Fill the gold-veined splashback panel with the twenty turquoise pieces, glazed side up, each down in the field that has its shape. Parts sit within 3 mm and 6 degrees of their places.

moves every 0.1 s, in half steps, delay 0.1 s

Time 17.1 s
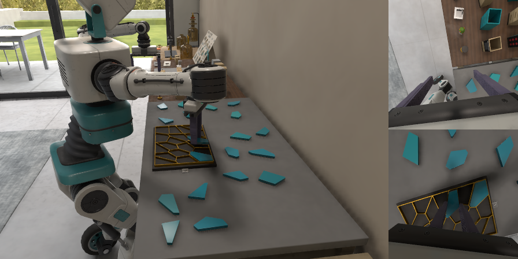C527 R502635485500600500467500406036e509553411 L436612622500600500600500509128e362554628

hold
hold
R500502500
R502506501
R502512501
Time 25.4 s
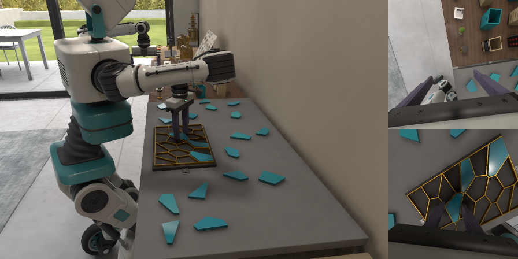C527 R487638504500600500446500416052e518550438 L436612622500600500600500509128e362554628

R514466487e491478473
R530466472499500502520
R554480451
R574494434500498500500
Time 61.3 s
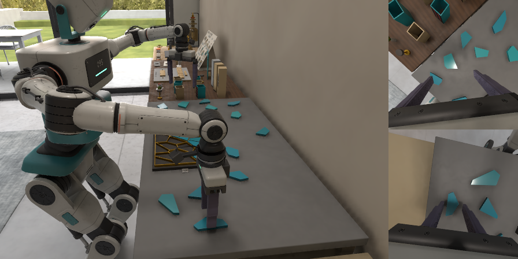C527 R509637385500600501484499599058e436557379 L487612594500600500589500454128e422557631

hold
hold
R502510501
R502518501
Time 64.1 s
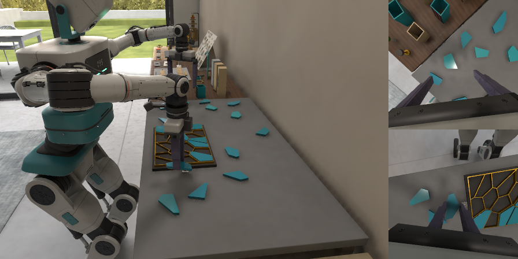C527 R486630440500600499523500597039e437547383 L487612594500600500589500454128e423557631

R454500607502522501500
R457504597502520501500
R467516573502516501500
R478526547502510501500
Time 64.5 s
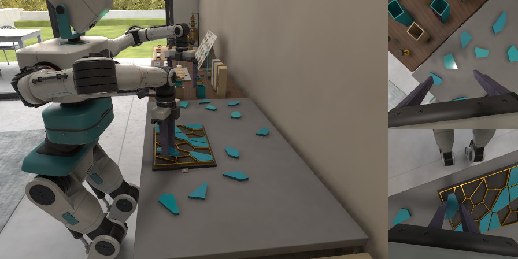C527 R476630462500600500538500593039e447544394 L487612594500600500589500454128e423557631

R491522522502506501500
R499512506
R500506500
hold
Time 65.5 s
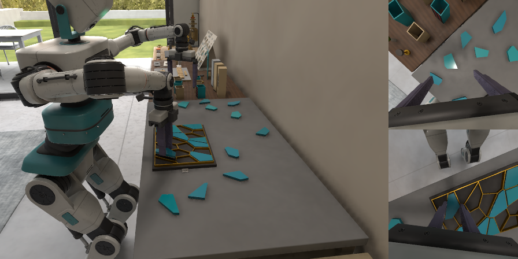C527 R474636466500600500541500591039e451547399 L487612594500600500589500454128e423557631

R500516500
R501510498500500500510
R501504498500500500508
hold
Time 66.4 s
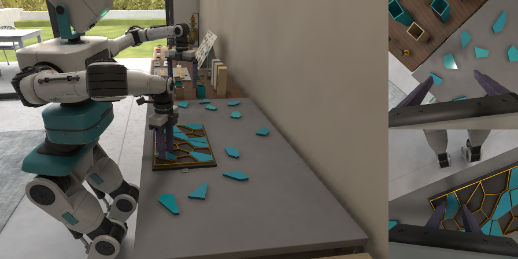C527 R474639466500600500541500591047e451548399 L487612594500600500589500454128e423557631

hold
hold
hold
R498500499
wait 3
R500488500
R502474496500498500500
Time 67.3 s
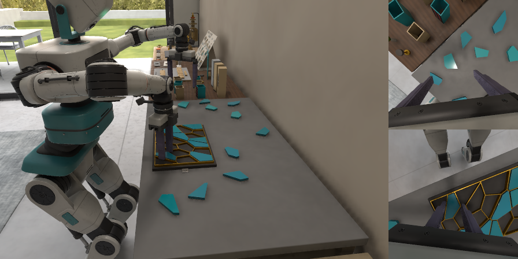C527 R474639466500600500541500591047e451548399 L487612594500600500589500454128e423557631

R510466485500488500500
R519466467500476500516e480484474
R535480439500458500500e473496461
R547494416500442500500e466510451
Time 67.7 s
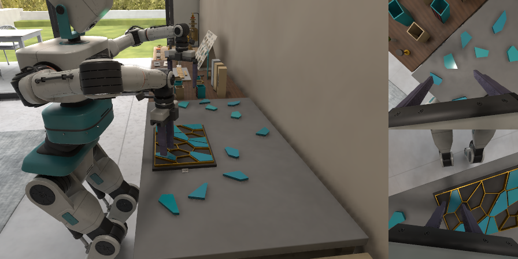C527 R477631461500600500528500596047e447545393 L487612594500600499589500454128e422557631

R555500400500432500500e465518451
R560500396500426500500e466518456
R560500396500424500500
R558502395498424499500
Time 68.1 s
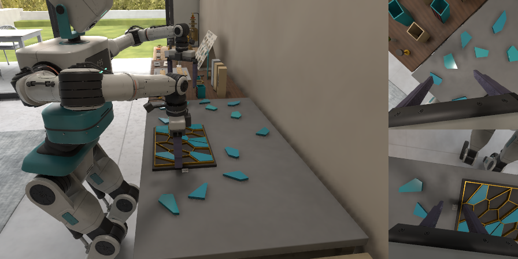C527 R488631442500600500484500599063e441548385 L487612594500600499589500454128e422557631

R558508399498428499500
R552518407498434499500
R539526432498450499500
R524528456498468499500
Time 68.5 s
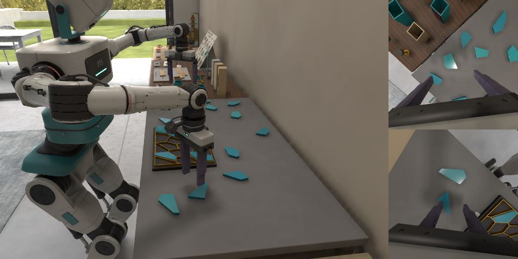C527 R501634417500600500432500573063e437554381 L487612594500600500589500454128e422557631

R513516480499484497500
R505504494501494498500
R500500500
hold
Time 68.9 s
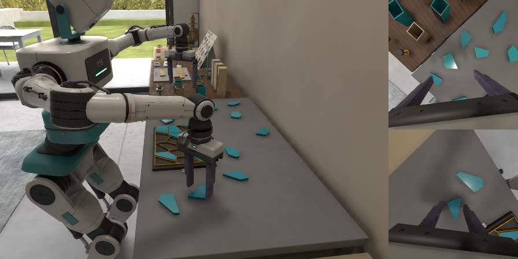C527 R504637413500600501424500565063e437556381 L487612594500600500589500454128e422557631

hold
hold
R502500501
hold
R501500503
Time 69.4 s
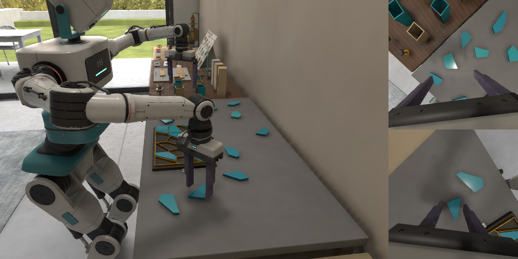C527 R504637413500600500424500565063e438556381 L487612594500600500589500454128e422557631

hold
hold
hold
R500508500
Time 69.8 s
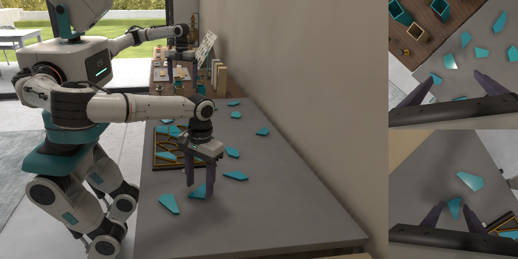C527 R504637414500600500424500565063e438556381 L487612594500600500589500454128e422557631

R500516500
R501520498
R501520498
R498514499
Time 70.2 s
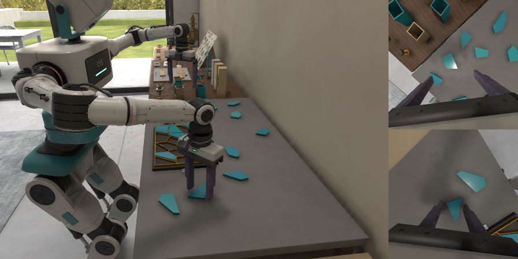C527 R504641413500600500424500565063e438557381 L487612594500600500589500454128e422557631

R500508500500500500460
R500504500500500500460
R500502500500500500460
R500500500500500500460
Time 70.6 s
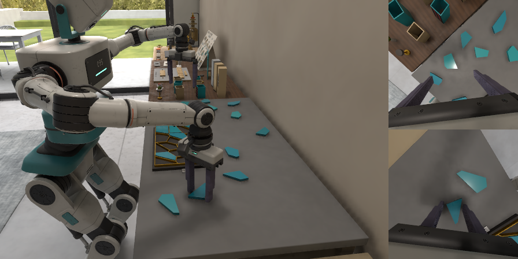C527 R504642413500600500424500565044e438558381 L487612594500600500589500454128e422557631

R500500500500500500490
R500500500500500500490
R500496500500500500490
R499484502
R498468504500502500500
R489450512500512500500e494468499
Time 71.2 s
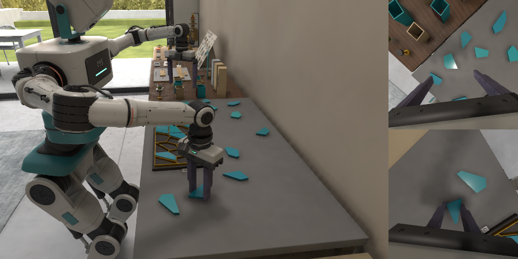C527 R504640414500600500424500565043e438556381 L487612594500600500589500454128e422557631

R477440527500524500500e490464497
R459458549499542502500
R444482566499558502500
R436494577500568500500
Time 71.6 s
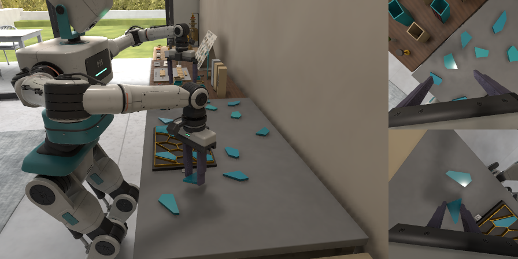C527 R497630422500600500443500582043e436550380 L487612594500600500589500454128e423557631

R432498584502574501500
R430500585502576501500
R430500584502576501500e515480519
R434502581502572501500
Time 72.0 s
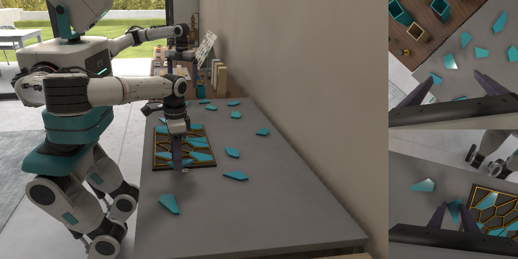C527 R482630440501600499495501600043e437547383 L487612594500600500589500454128e423557631

R439506575502566501500
R454516555502550501500
R470524536502532501500
R485522517501516503500
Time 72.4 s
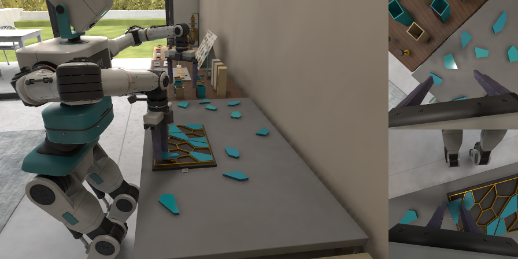C527 R470632454501600500537500593043e442546388 L487612594500600500589500454128e422557631

R495514504
hold
hold
hold
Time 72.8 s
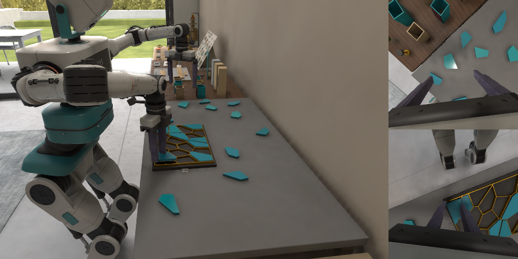C527 R469635456499600500541500591043e443547388 L487612594500600500589500454128e422557631

R503502499
R502506501
R500510500
R500512500499502497500
R500512500
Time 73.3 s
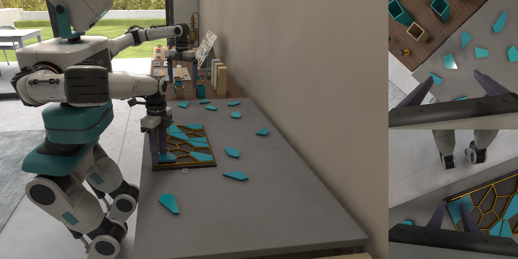C527 R469636456499600500541500591043e443547389 L487612594500600500589500454128e422557631

R500508500500500500510
R500504500502500501508
hold
hold
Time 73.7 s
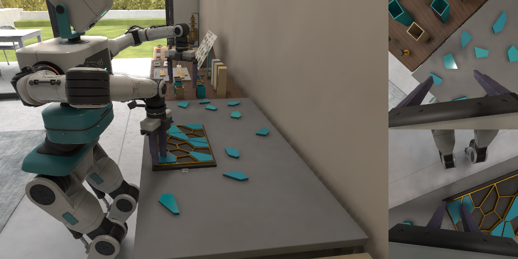C527 R469638456500600500542500591049e444548389 L487612594500600500589500454128e422557631

hold
hold
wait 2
R500486500
R502474496
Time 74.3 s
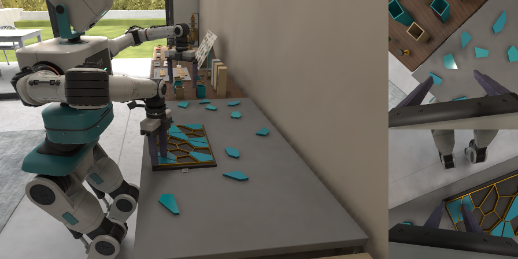C527 R469638456500600500542500591051e443548388 L487612594500600500589500454128e422557631

R503470481498508499500
R507474461499522502515e471484474
R514484429500538500500e451492455
R521494401500552500500e439506444
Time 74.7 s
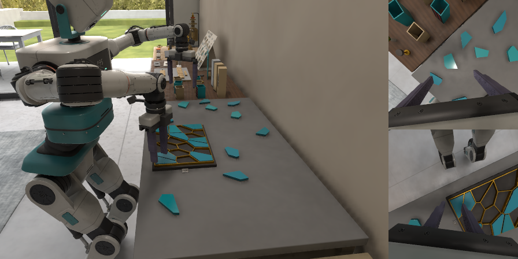C527 R470632449500600500552500585051e437545382 L487612594500600499589500454128e422557631

R523500384500560500500e432514443
R524502378500562500500
R524510382499560502500
R522518395497556501500
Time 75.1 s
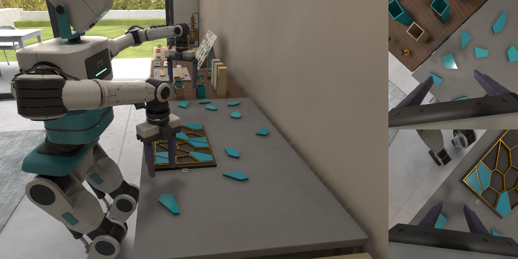C527 R476632424500600501585499553066e422549371 L487612594500600499589500454128e422557631

R516526421497542501500
R509526446498526499500
R506516474498512499500
R501506494498504499500
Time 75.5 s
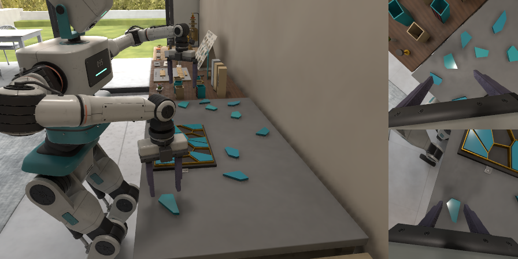C527 R479637408500600500596500528066e417553368 L487612594500600500589500454128e422557631

hold
R500500500
hold
R502508501
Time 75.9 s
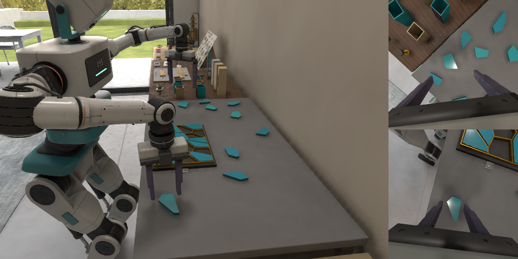C527 R479637408500600500596500527066e417553368 L487612594500600500589500454128e422557631

R501518503
R502522501
R500518500
R500514500
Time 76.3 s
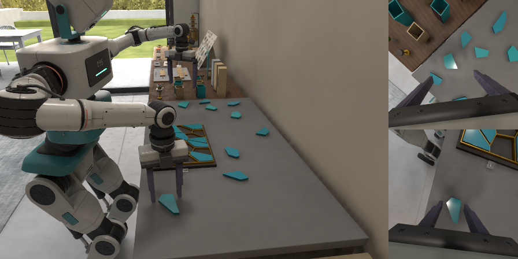C527 R479641408500600500596500527066e418554368 L487612594500600500589500454128e422557631

R500508500500500500460
R500502500500500500460
R500500500500500500460
hold
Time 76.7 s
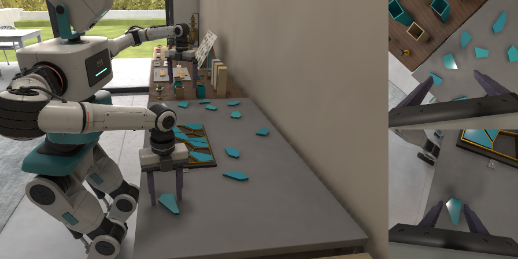C527 R479642408500600500596500527066e419554368 L487612594500600500589500454128e423557631

hold
R500500500500500500460
R500498500500500500490
R500484500500500500490e499486502
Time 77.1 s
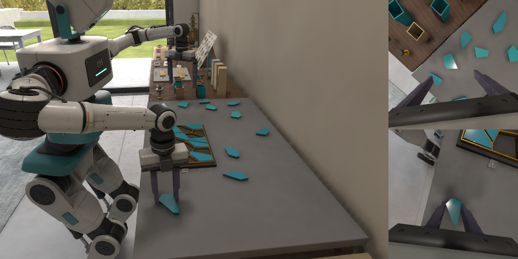C527 R479642408500600500596500527047e419554368 L487612594500600500589500454128e422557631

R501468503500498500490
R503450517500486500500
R503442533500470500500
R508456560500448500500
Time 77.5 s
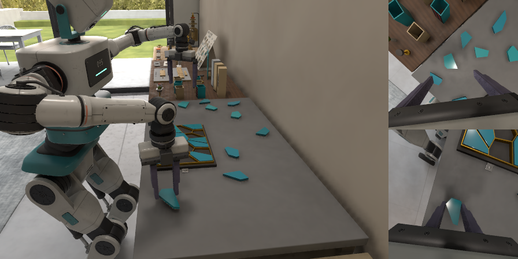C527 R479634410500600500594500534047e419550369 L487612594500600500589500454128e423557631

R509480583500430500500
R514496597500418500500
R514500601502412501500e567486550
R513500603502410501500
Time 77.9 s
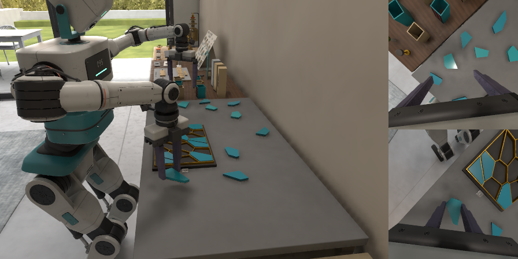C527 R482630429500600499561501579047e432547378 L487612594500600500589500454128e423557631

R514500604501412498500
R513500603501412498500
R513500603500410500500
R513500603502410501500
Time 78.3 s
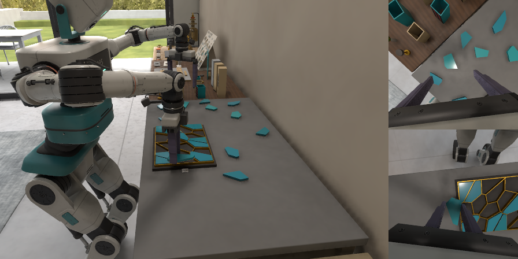C527 R484630449500600499505501600047e443546389 L487612594500600500589500454128e423557631

R513500603502410501500e549502576
R513498603503410499500
R514498604501410498500
R514500604501410498500
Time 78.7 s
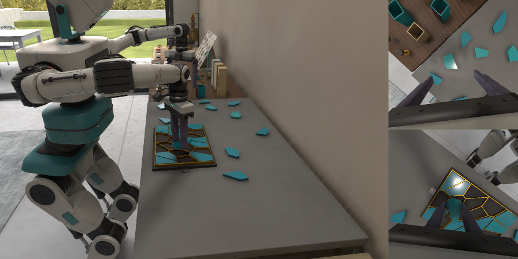C527 R487630472499600500440500580047e455547407 L487612594500600500589500454128e423557631

R513500603501410498500
R513500603503410499500
R514500601502410501500
R514500597500414500500
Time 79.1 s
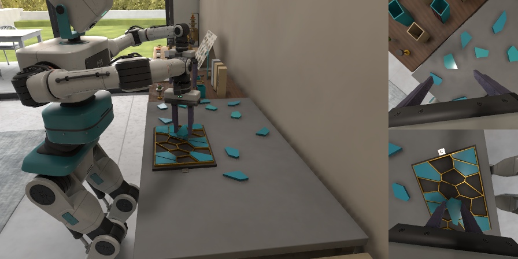C527 R490630496500600500403500523047e462551427 L487612594500600500589500454128e423557631

R511504589501422498500
R508514567501442498500
R505526543501462498500
R503522520501480498500
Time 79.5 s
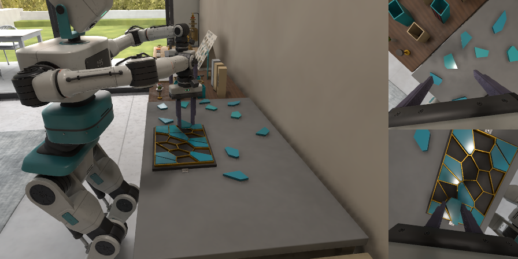C527 R492632516500600499407499463047e463557449 L487612594500600500589500454128e423557631

R502514505
hold
R501502498
hold
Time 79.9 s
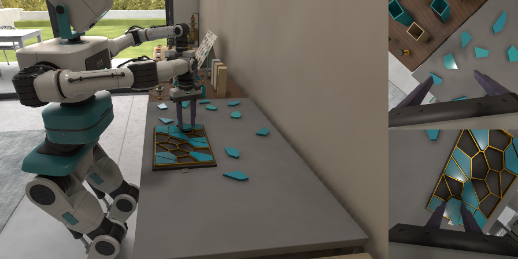C527 R493635517500600500409500458047e463558449 L487612594500600500589500454128e423557631

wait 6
R501502498
R502504496
R499510497
R500512500
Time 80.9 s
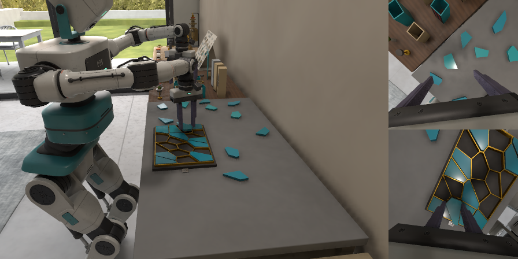C527 R493636517500600500409500458047e463559449 L487612594500600500589500454128e422557631

R500510500
R500508500502500501510
R500504500502500501508
R500502500500500500500
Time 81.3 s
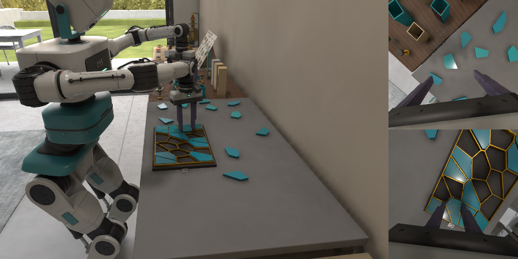C527 R493638517500600500409500458047e463560449 L487612594500600500589500454128e422557631

hold
hold
hold
R500484500 L499522506502494501460
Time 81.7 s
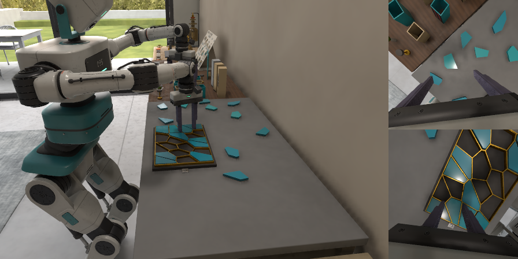C527 R493638517500600500409500458055e463560449 L487612594500600500589500454128e422557631

R499466497 L500548513502486501460
R496450482 L499584524500478500460
R491438460 L498606530499472497460
R485434427 L495592527501474498473
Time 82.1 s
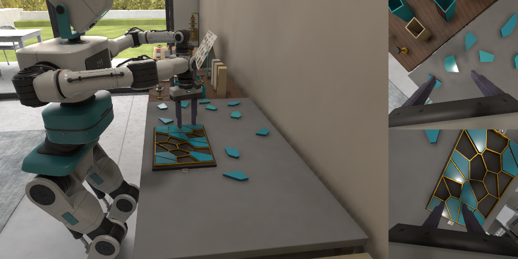C527 R492630514500600500409500458055e463554443 L487626598499600500594501465090e419561633

R481440401e490454396 L498560517500482500500
R476464384 L501528507
R475488377
R474500375
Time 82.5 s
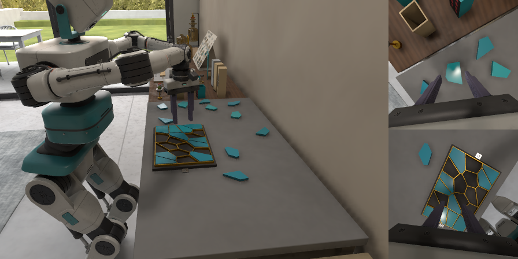C527 R488619492501600500409501458055e459547418 L486637601500600500597500476073e419562633

R474502375
R474502375
R475502373
R473502372e428504403
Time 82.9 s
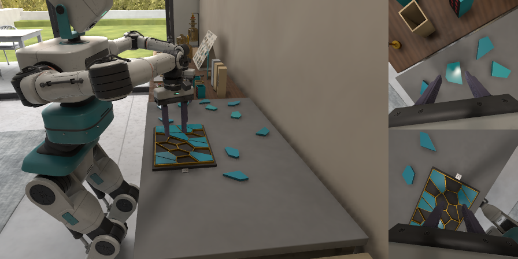C527 R483619467501600501409501458055e451548399 L486637601500600500597500476073e419562633

R473502372
R474502375
R474500375
R474492375
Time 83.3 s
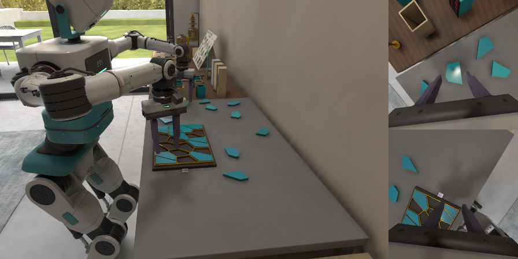C527 R476619436501600501409501458055e428552374 L486637601500600500597500476073e419562633

R476484375
R476480375
R476478375
R475480382
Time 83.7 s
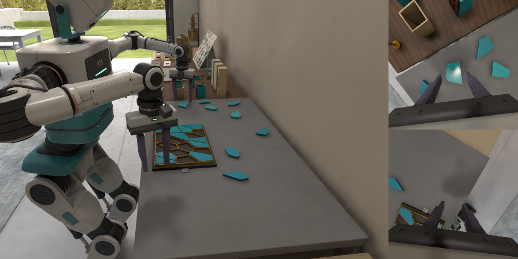C527 R471616408500600501409501458055e407556364 L486637601500600500597500476073e419562633

R478482393
R485486418
R491492446
R496496473
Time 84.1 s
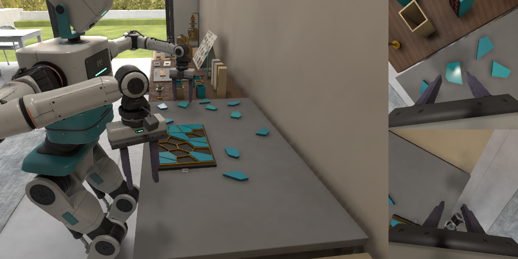C527 R466612387500600501409500458055e396559361 L486637601500600500597500476073e419562633

hold
hold
hold
hold
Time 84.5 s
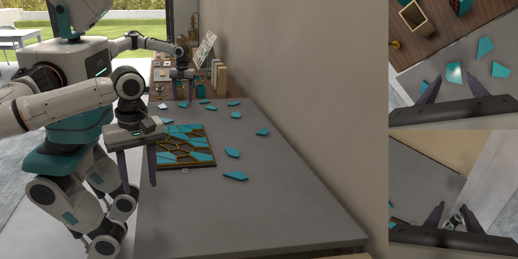C527 R466612385500600500409500458055e396559361 L486637601500600500597500476073e419562633

L499510502
L499518502
L499520502
L500518500
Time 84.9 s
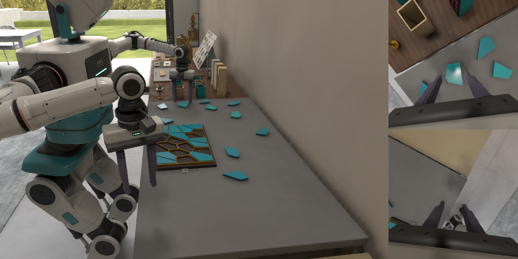C527 R466612385500600500409500458055e396559361 L486640602500600500597500476073e419563633

L500514500
L500508500501500498460
L501504498501500498460
L500500500500500500460
